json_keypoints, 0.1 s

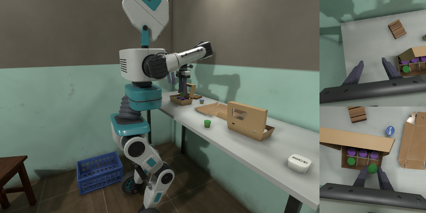R 401 103 104, 0 1 -100, 5 -100 -1, 36. L 455 378 139, 25 1 -97, 5 -100 0, 70. Base. Camera -257 -946 390, 38 87 -31, 91 -41 -1
{"right": {"points": [400.8, 102.6, 223.7, 399.5, 131.1, 103.9, 402.1, 75.4, 103.6]}, "left": {"points": [425.4, 375.9, 255.1, 457.8, 332.7, 138.9, 453.0, 422.5, 138.9]}, "base": [0.0, 0.0, 0.000]}

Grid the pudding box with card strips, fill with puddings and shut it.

{"right": {"points": [400.4, 102.0, 198.9, 399.0, 129.0, 79.0, 401.5, 75.9, 78.8]}, "left": {"points": [425.4, 375.6, 255.1, 457.8, 332.4, 138.9, 453.0, 422.2, 139.0]}}
